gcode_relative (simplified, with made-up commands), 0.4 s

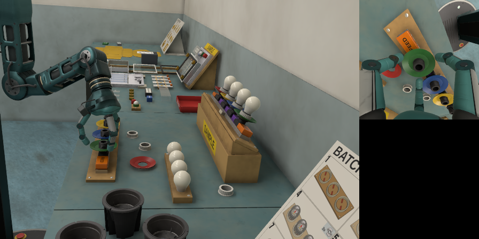R 357 -99 876, 0 0 -100, -62 79 0, 78, tips 0 -47 152, 41 24 152, -41 24 152. Base. Camera 598 -1069 1318, -2 94 -34, 100 5 7

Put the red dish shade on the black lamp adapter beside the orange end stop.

G91 G1 X7.8 Y0.8 Z18.4 A0.0 B0.0 C1.0 S78.1
